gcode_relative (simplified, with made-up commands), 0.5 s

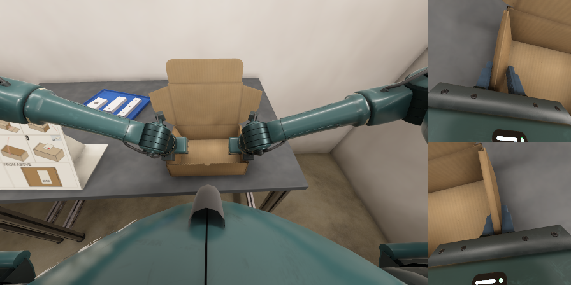R 454 -114 25, 48 -1 -88, 0 -100 1, 9. L 459 121 32, 50 -2 -87, -3 -100 1, 30. Base. Head -2 50. Camera 106 -3 484, 65 -2 -76, -3 -100 0

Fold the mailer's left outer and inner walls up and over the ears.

T1 G91 G1 X0.0 Y0.0 Z0.0 A0.0 B0.0 C0.0 S0.0
T2 G91 G1 X0.0 Y0.5 Z-0.1 A-0.1 B0.0 C0.2 S0.2
